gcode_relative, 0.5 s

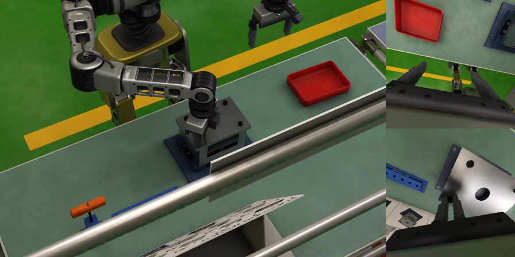R 526 -127 1069, 0 0 -100, -54 84 0, 12. L 370 221 1134, 0 0 -100, -11 -99 0, 110. Base. Camera 1295 -699 2374, -49 35 -80, 56 83 2

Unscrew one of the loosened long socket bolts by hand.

T1 G91 G1 X0.0 Y0.0 Z0.0 A0.0 B0.0 C-37.8 S22.1
